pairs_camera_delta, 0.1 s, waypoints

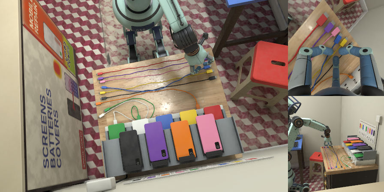R 264 -141 1072, 45 30 84, 38 79 -49, 16, tips 0 -16 132, 14 8 133, -14 8 133. Base. Camera 1054, -7 -28 -96

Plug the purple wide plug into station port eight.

position x=+7 y=-26 z=+12 rotation rx=-0.2 ry=-5.9 rz=-11.2 grip=+1 thumb thumb_x=+0 thumb_y=+0 thumb_z=+0 index index_x=+0 index_y=+1 index_z=+0 middle middle_x=-1 middle_y=+0 middle_z=+0 | base forward=+0 left=+1 turn_left=+0.0
